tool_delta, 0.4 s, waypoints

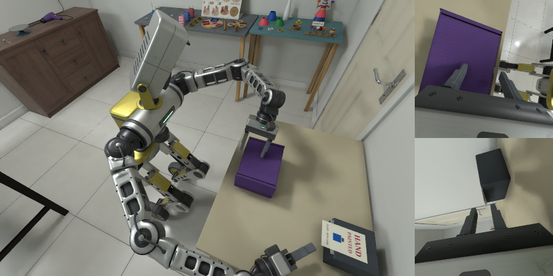R 257 626 103, 93 0 37, 0 100 0, 30. L 148 595 435, -30 86 -42, -92 -13 38, 72. Base. Camera 1502, -3 76 65, 100 5 0

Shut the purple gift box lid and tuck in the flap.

R499500519 L510502479499499501460
